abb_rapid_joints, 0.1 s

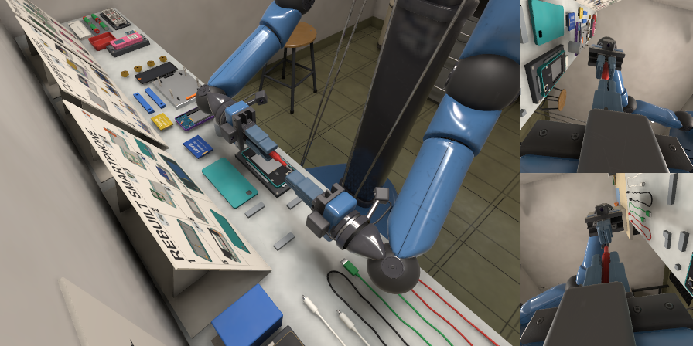R joints -2 4 62 91 -88 -24, 419 19 145, 1 100 0, -1 0 -100, 13. L joints 19 11 53 81 -107 -28, 430 110 146, -1 -100 0, 0 0 100, 0. Torso joints 786. Base. Camera 693 349 605, -38 -50 -78, -78 63 -2
T_ROB_R: MoveAbsJ [-2.0,4.2,61.5,90.7,-87.8,-24.0], vmax, fine, tool0;
T_ROB_R: g_MoveTo 12.9;
T_ROB_L: MoveAbsJ [18.5,10.5,53.1,81.4,-106.9,-27.7], vmax, fine, tool0;
T_ROB_L: g_MoveTo 0.3;
Set_torso [786.2];
Set_base [0.0,0.0,0.0];

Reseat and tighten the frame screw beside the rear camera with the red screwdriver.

T_ROB_R: MoveAbsJ [-2.1,4.2,61.5,90.8,-87.8,-24.1], vmax, fine, tool0;
T_ROB_R: g_MoveTo 0.1;
T_ROB_L: MoveAbsJ [18.5,10.6,52.9,81.4,-106.9,-27.8], vmax, fine, tool0;
T_ROB_L: g_MoveTo 8.3;
Set_base [-0.1,0.1,0.0];
